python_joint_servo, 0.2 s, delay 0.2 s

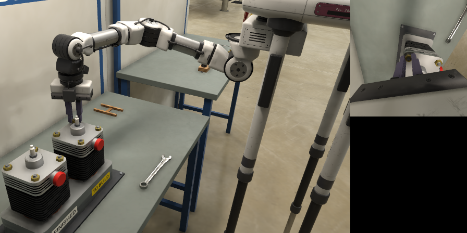R joints -10 105 -94 74 -75 90 149, 648 452 225, 0 0 -100, -91 -42 0, 16. Torso joints 667. Base. Camera 100 1104 695, 28 -83 -48, -93 -36 8
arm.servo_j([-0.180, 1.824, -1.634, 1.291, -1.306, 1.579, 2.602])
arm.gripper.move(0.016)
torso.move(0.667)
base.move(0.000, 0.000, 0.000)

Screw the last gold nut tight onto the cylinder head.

arm.servo_j([-0.183, 1.826, -1.637, 1.289, -1.308, 1.584, 2.598])
arm.gripper.move(0.031)
